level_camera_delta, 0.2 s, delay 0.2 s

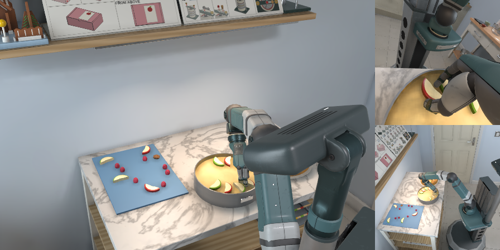R 224 831 1069, 25 97 -4, -21 1 -98, 17, tips 15 24 124, 15 70 125, 7 43 73. Base. Camera 894, 1 50 87, 100 -1 0

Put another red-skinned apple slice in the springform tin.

R480467500512513488504t500497500i500503500m500500500 B500500500
